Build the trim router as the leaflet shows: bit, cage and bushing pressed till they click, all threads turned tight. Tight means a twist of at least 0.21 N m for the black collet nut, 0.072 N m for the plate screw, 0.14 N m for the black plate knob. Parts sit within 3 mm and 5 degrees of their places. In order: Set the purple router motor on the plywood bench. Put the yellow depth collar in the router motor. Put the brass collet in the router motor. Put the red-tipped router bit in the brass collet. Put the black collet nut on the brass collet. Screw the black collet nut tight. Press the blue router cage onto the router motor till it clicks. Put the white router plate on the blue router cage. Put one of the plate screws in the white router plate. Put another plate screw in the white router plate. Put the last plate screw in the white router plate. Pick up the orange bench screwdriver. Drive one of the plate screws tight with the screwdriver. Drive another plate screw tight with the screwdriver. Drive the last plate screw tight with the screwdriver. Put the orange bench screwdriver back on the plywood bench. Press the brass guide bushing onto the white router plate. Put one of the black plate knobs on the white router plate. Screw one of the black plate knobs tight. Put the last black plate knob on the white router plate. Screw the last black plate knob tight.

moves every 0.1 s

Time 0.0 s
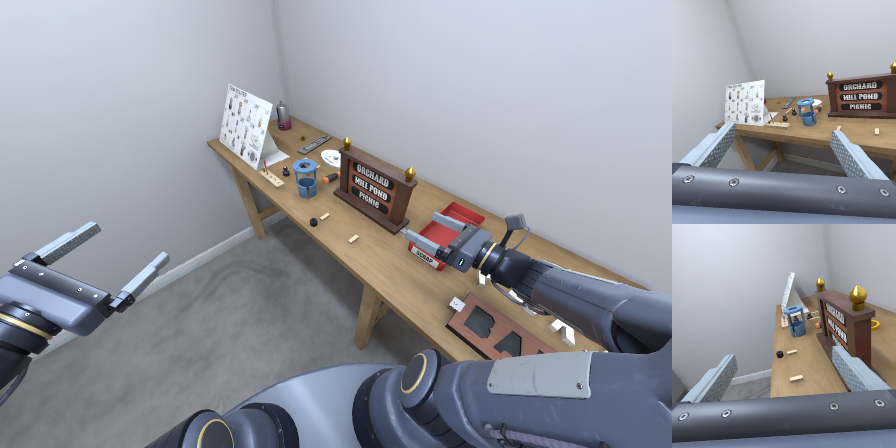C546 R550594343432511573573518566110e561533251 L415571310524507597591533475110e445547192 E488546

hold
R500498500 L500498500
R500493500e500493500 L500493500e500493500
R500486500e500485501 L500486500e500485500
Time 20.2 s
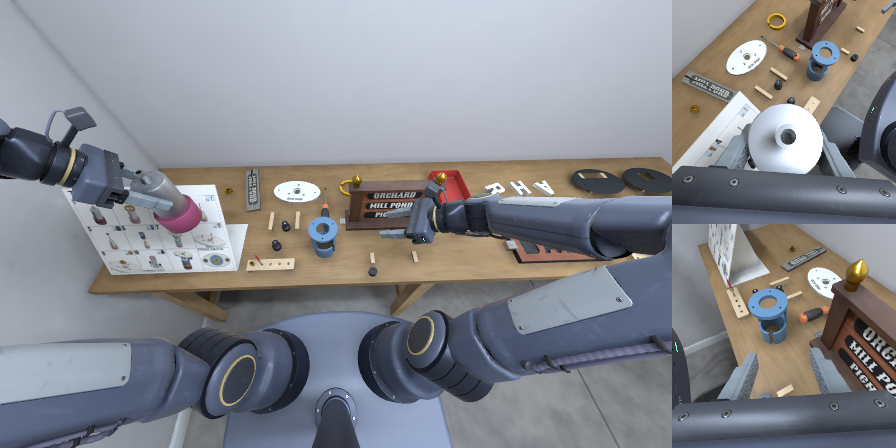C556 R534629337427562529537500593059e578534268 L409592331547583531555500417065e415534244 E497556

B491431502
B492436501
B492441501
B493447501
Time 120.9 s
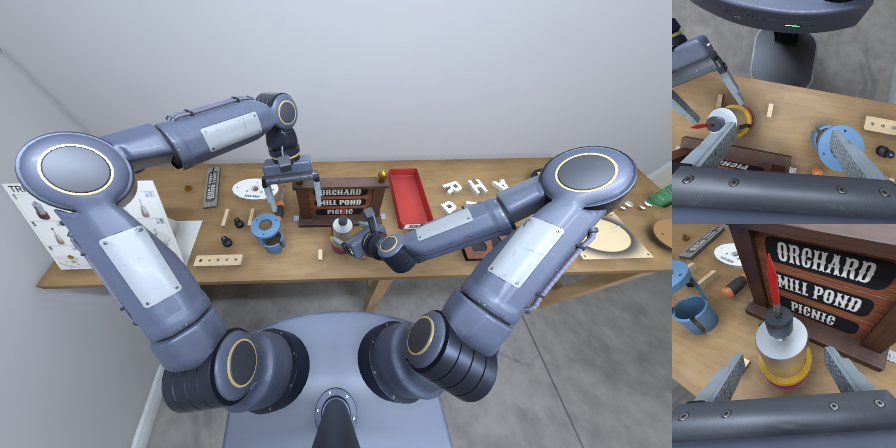C556 R509652344456564563582500557091e593563310 L473619343511594467402504481108e419552303 E497556

L490508498495464497500
L490509498496464496500
L490510499496464496500e483496481
L490510499496464496500
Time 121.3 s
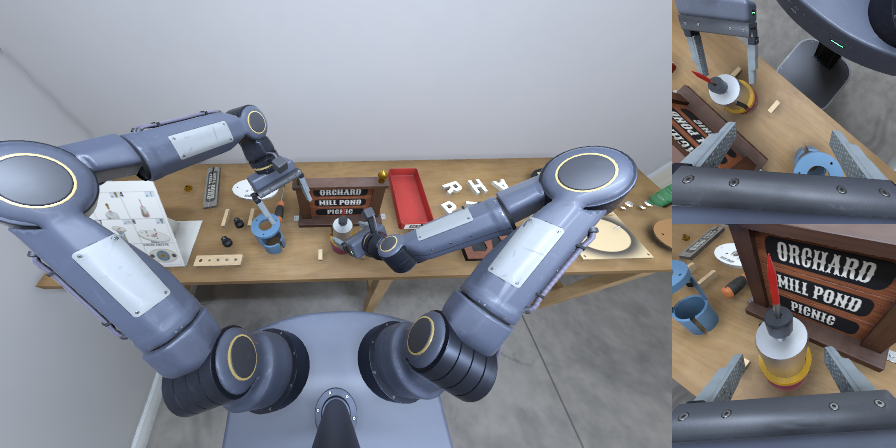C556 R509652344456564563582500557091e594563310 L469623343532590472426506433108e412549295 E497556

L491510500496464495500
L491510501496464495500
L490511501497464495500
L489511501498465495500
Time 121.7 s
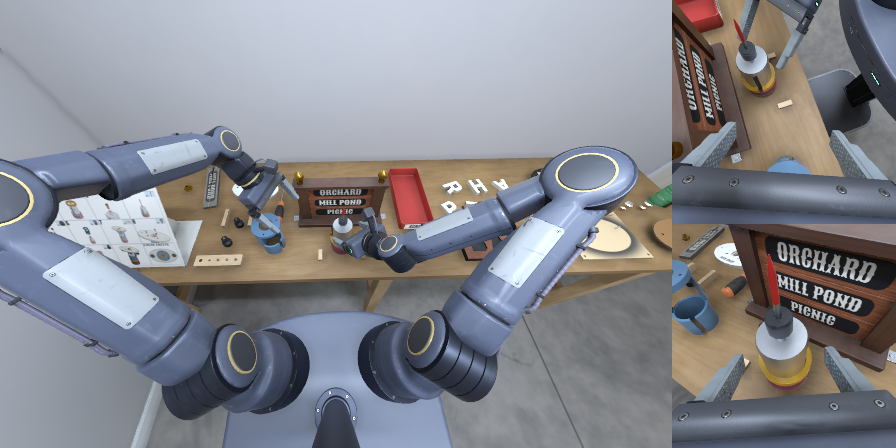C556 R509652344456564563582500557091e594562310 L465628344549586490471505405108e408546285 E497556

L488511502498464495500
L488511503499463494500
L487511503500463494500
L486511503501464495500
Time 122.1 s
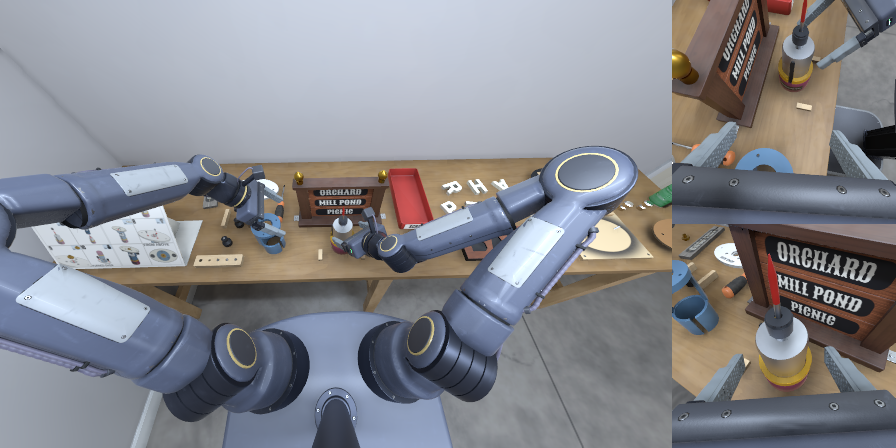C556 R509652344456564563582500557091e594563310 L460633345555582517524504403108e408541275 E497556

L486511503501464495500
L486510503502464495500
L485510503503464496500
L484510503504464496500
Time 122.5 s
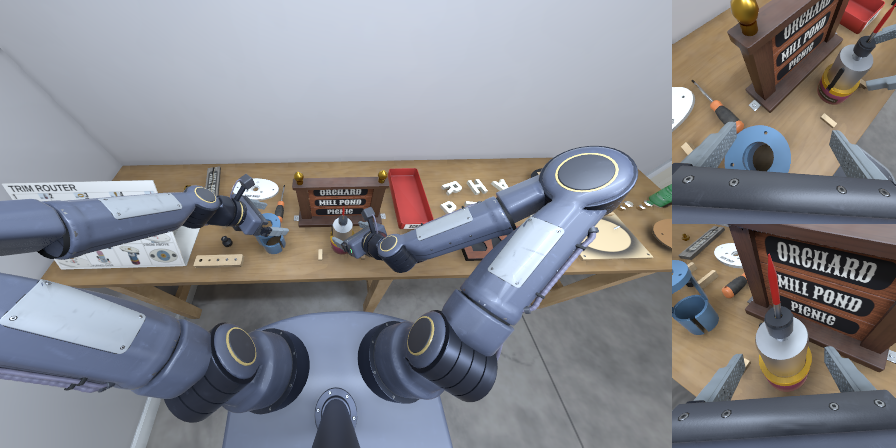C556 R509652344456564563582500557091e594563311 L454638347543578546570503429108e410538267 E497556

L483511503505463496500
L482511502505463496500
L482510501504466496500e487508508
L483509500504470497500
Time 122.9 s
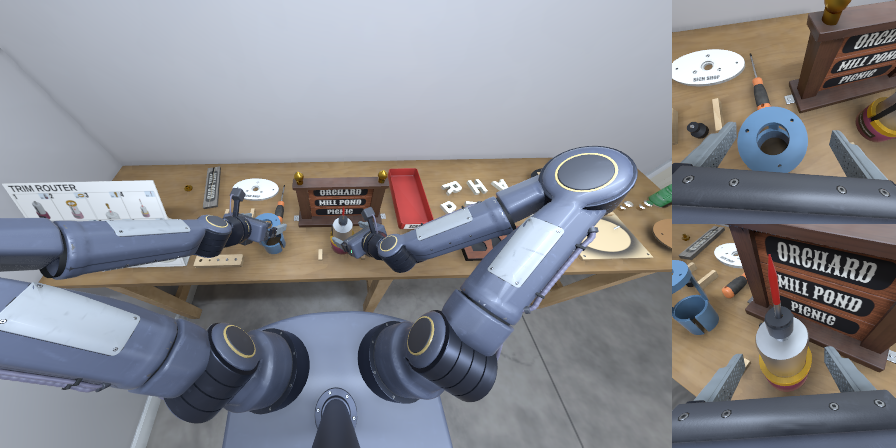C556 R509652344456564563582500557091e594563311 L446643348518572567596501473108e407540267 E497556

L489505501503478498500
L495502500502489499500
L499500499501497500500
hold
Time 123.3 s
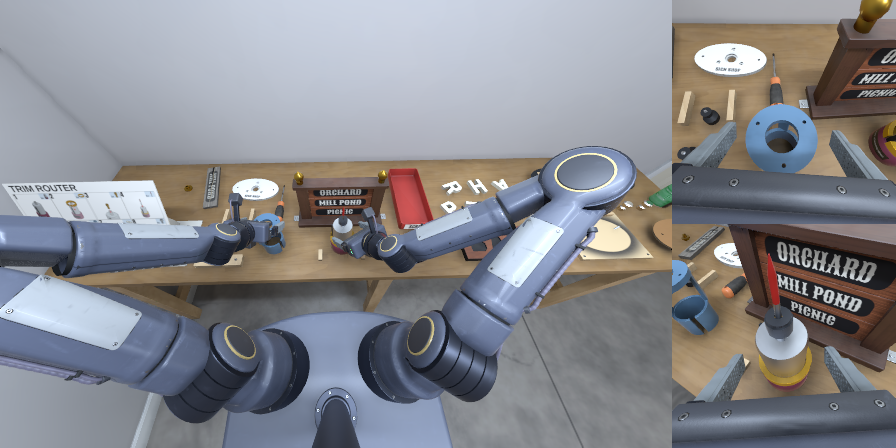C556 R509652344456564563582500557091e594563311 L444644348509571570599500488108e405542271 E497556

hold
hold
hold
L501499500
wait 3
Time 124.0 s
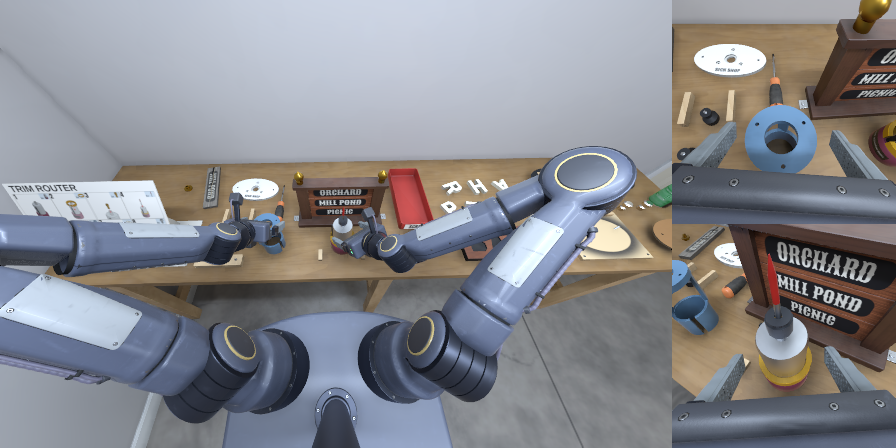C556 R509652344456564563582500557091e594563311 L445644348509571570599500487108e405542271 E497556

R497504503 L500507502
R493509508 L500516505
R490514513 L499520507
R490515513 L499517506
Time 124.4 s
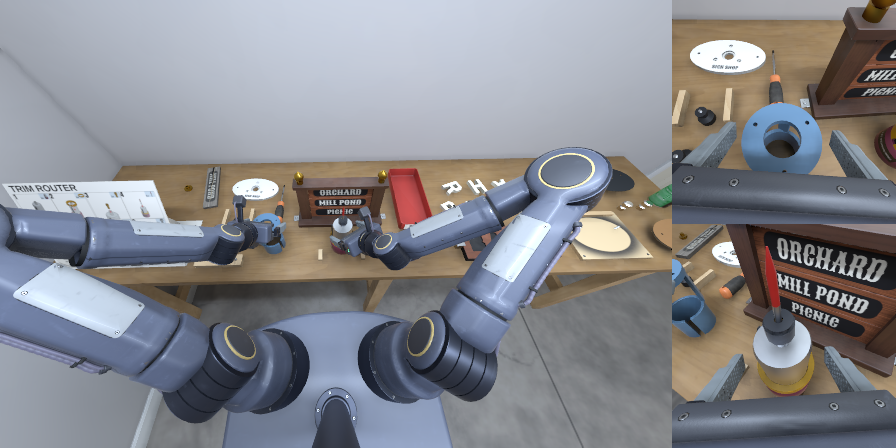C556 R506655348456564563582500557091e592568316 L445649351509571570599500487108e401547278 E497556

R491512512 L500510502
R493510510
R496505505
hold
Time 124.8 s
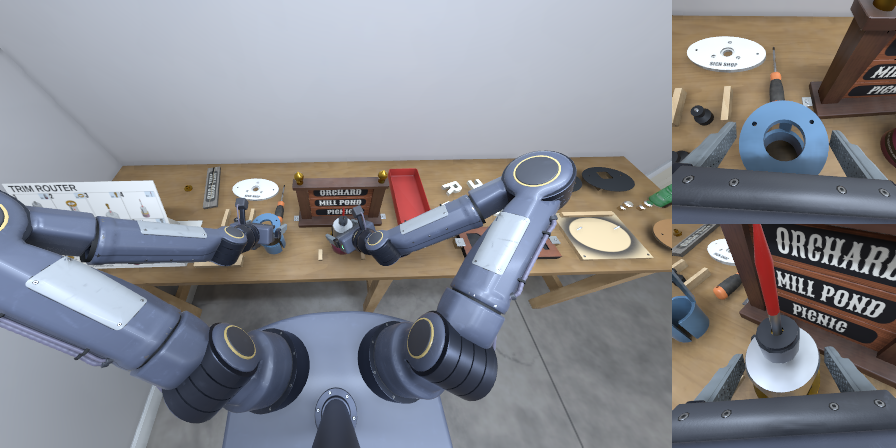C556 R503660352456564563582500557091e590573321 L444652351509571570599500488108e399550281 E497556

R500499499
R500500499500500500460 L500500499500500500460
R500500499500500500460 L500500500500500500460
R500499499500500500460 L500499500500500500460
L501499499
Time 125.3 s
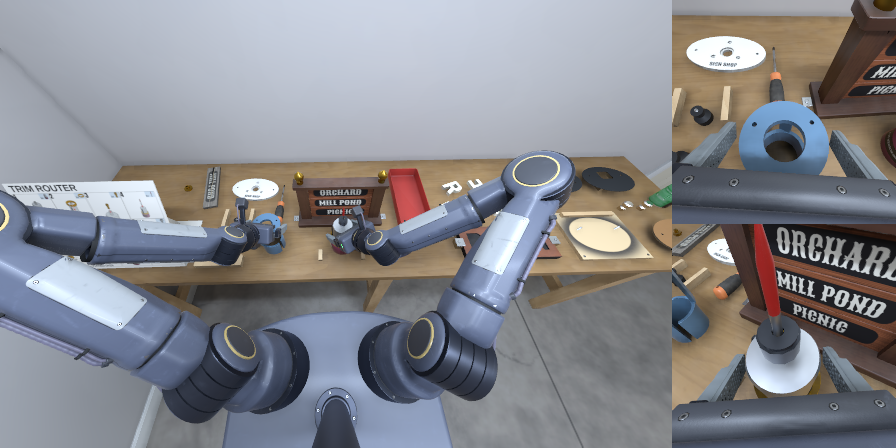C556 R503660352456564563582500557080e590573322 L444652351509571570599500487101e399550281 E497556

R501499499500500500460
R501500499500500500460 L500500499500500500460
R500500499500500500490 L500500499500500500490
R500500499500500500490 L500500499500500500490
R500500499500500500490 L500500499500500500490
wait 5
R500497499
R500495499500499500500
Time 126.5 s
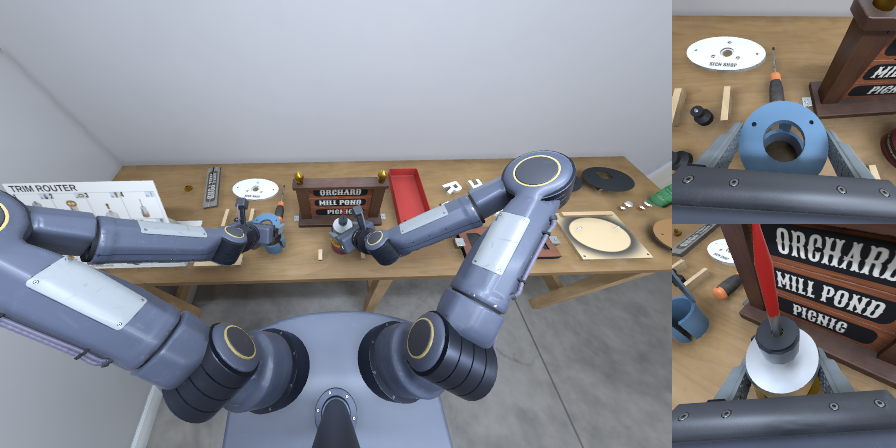C556 R503660352456564563582500557064e590573321 L444652351509571570599500487091e399550281 E497556

R499495498500493500500
R499495497500486500500
R499495497501483500500
R499496497501483500500
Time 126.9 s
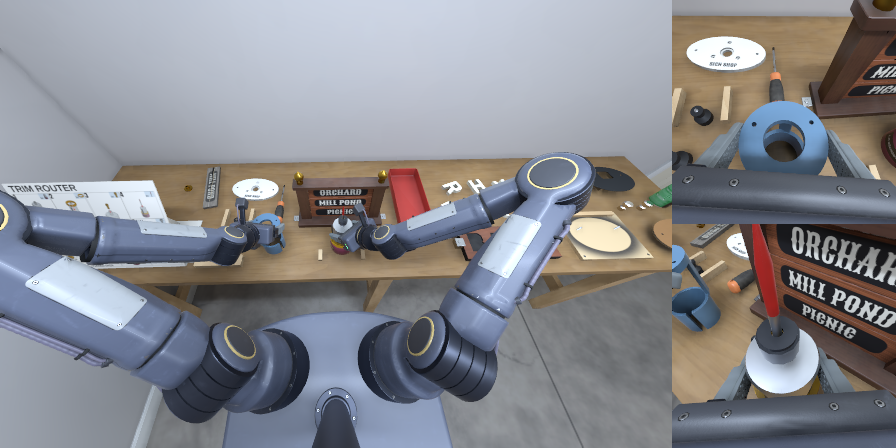C556 R503659351447565554572500570064e594571317 L444652351509571570599500487091e399550281 E497556

R499496497501482500500
R500497496501482500500 L500498499
R500496496501482500500 L501488499
R500497496500482500500 L503476499500502500500
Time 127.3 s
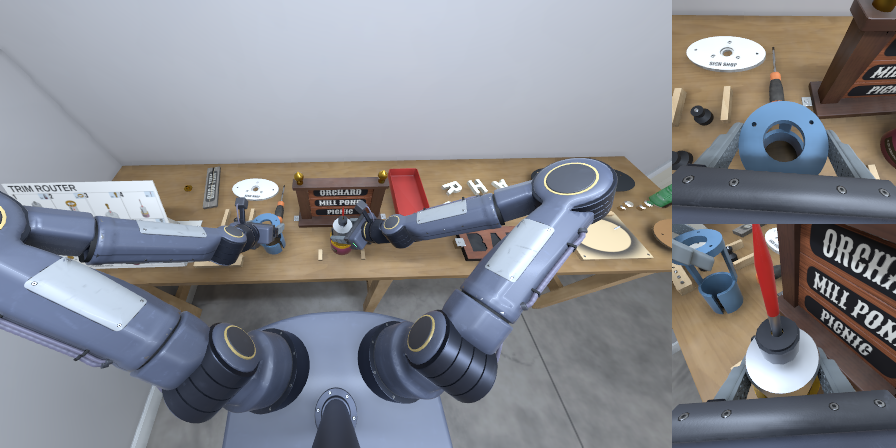C556 R502659350434564539551500586064e598570312 L445651351509571570599500487091e400549279 E497556

R501497496500482500500 L510467499501508500500
R500497496501482500500 L518465499501514500500
R500497496501483501500 L523466499500517500500
R500497496500483501500 L525469499500518500500
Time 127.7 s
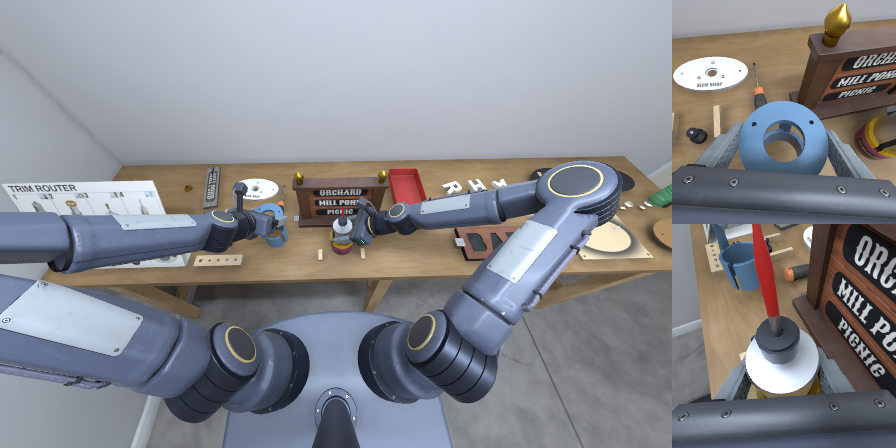C556 R502659349426564520527500596064e600571312 L451638351521571567596500471091e410538266 E497556

R500497497500486500500 L522475499501515500500
R500496497501489500500 L517480499501512500500
R500497497501490500500 L513482498500511500500
R500497497500489500500 L515480498500512500500
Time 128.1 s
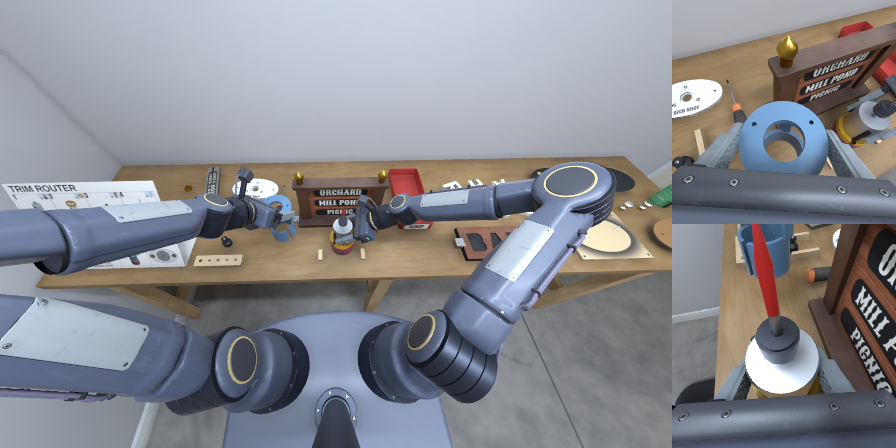C556 R502659348424564507508500600064e599572313 L459629351534571562588500453091e418534261 E497556

R500497497500486500500 L519476498500514500500
R501498497500487501500 L522473498500517500500
R501501498500492501500e503509504 L524471497501518500500
R501502499500498500527 L525470497501519500500
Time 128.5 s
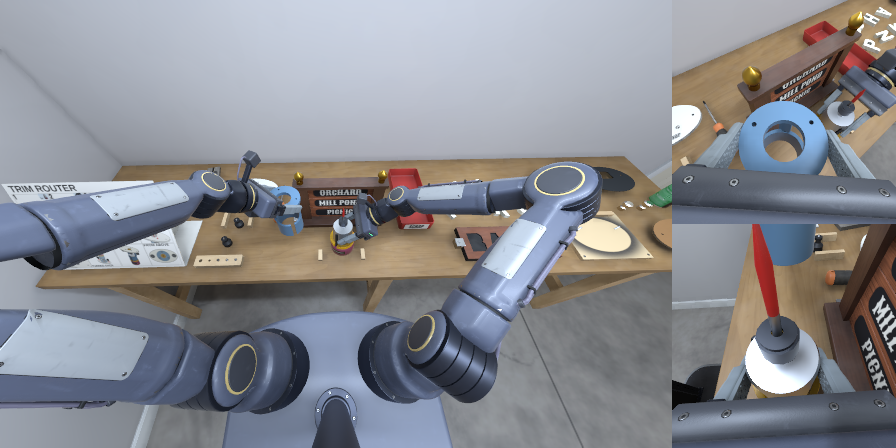C556 R502660348424564493492500600064e599575316 L467618351547571553575500434091e420533257 E497556

R500501499500500500500 L525470497501519500500
L523470498500519500500
R500501499 L524470497500519500500
L524470497500519500500
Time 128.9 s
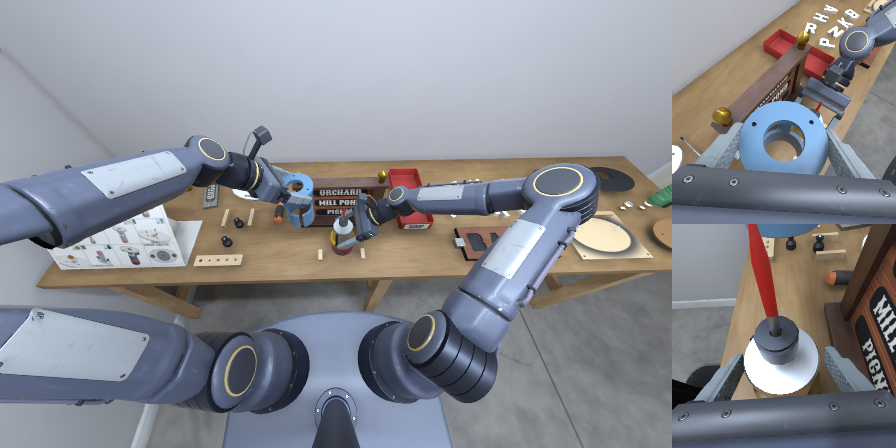C556 R502660348423564493491500600091e599576316 L478606350560571537553500415091e420533259 E497556

L523471497501518500500e506499513
L523470497501518499500e507500515
L523471496500518499500
R503497499 L522474496500518500500
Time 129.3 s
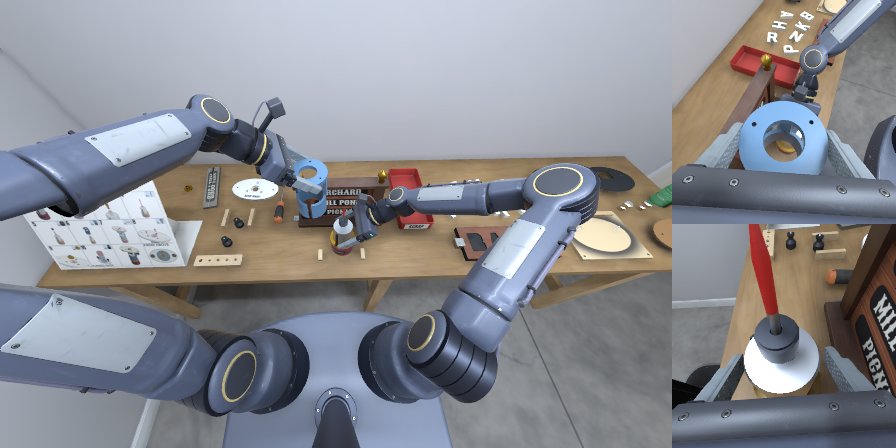C556 R502660348424564493492500600091e599576316 L487594349568571520529500404091e422533265 E497556

R510490500 L523477496501518500500
R519483500 L523481496501518499500
R526477501 L525487496500519499500
R529475501 L525497497500518500500
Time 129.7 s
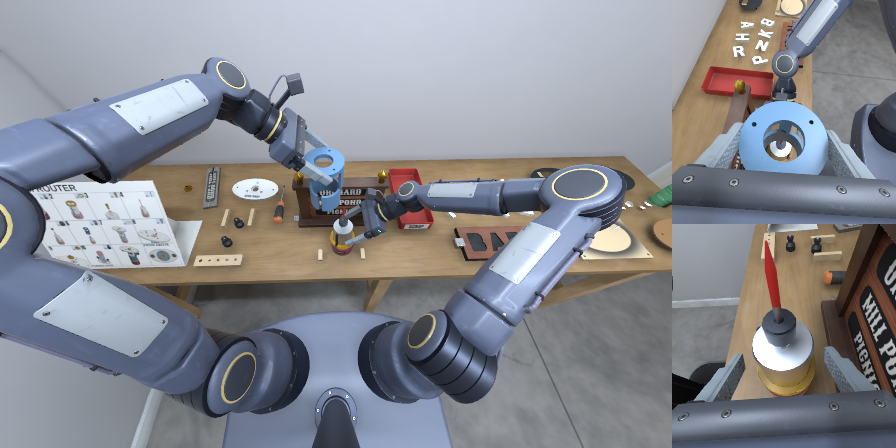C556 R509654348424564494492500600091e602571310 L497586348571571502502500400091e426534275 E497556

R529475501 L526510497500518500500
R528476501e509488477 L523519497500516500500
R523479501 L516526498500511500500
R517484500 L509530498500506500500
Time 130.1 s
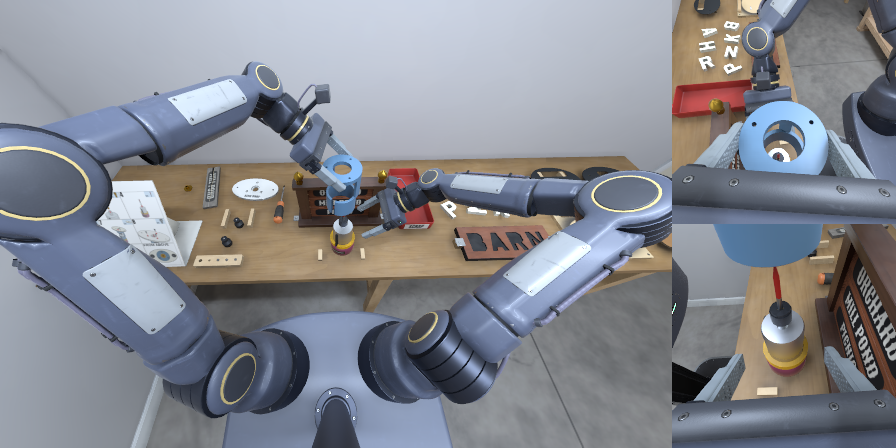C556 R520644349424564494492500600091e605565300 L507593347569571486480500402091e430537287 E497556

R508492499 L503533498
L499532498
L499533499
L499531499
